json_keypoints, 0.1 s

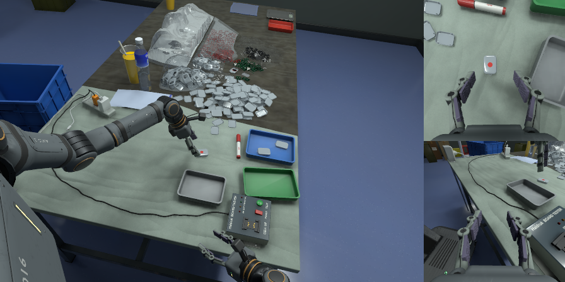R 452 41 68, -21 90 -37, 97 22 0, 54. L 611 401 73, 40 -17 -90, -40 -92 -1, 80. Camera 233 -213 865, 41 55 -73, 84 -55 6
{"right": {"points": [477.1, -67.7, 113.2, 416.2, 32.4, 68.2, 488.3, 49.0, 68.3]}, "left": {"points": [563.3, 421.0, 181.5, 590.9, 355.4, 72.8, 630.7, 446.8, 73.5]}}

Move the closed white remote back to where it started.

{"right": {"points": [477.0, -67.8, 113.1, 416.1, 32.4, 68.1, 488.3, 49.0, 68.4]}, "left": {"points": [545.5, 414.7, 208.8, 572.4, 348.4, 100.4, 612.6, 439.6, 100.4]}}
